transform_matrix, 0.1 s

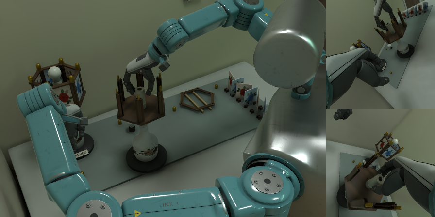R 559 -54 305, 1 -1 -100, 97 23 1, 35, tips 15 22 124, 24 72 125, 6 72 125. L 579 220 313, 0 0 -100, -50 87 0, 34, tips 15 -22 124, 24 -71 125, 7 -71 125. Base. Camera 2 682 927, 43 -67 -60, -86 -51 -5
right matrix: -0.227 0.974 0.012 0.559 0.974 0.227 -0.007 -0.054 -0.009 0.010 -1.000 0.305; gripper: 0.035; thumb: 0.015 0.022 0.124; index: 0.024 0.072 0.125; middle: 0.006 0.072 0.125
left matrix: -0.868 -0.497 0.003 0.579 -0.497 0.868 -0.002 0.220 -0.001 -0.003 -1.000 0.313; gripper: 0.034; thumb: 0.015 -0.022 0.124; index: 0.024 -0.071 0.125; middle: 0.007 -0.071 0.125
base: 0.000 0.000 0.000

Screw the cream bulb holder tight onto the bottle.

right matrix: -0.617 0.787 0.006 0.560 0.787 0.617 0.009 -0.055 0.003 0.010 -1.000 0.304; thumb: 0.015 0.023 0.124; middle: 0.006 0.072 0.126
left matrix: -0.868 -0.496 0.003 0.579 -0.496 0.868 -0.001 0.220 -0.002 -0.002 -1.000 0.313; thumb: 0.016 -0.022 0.124
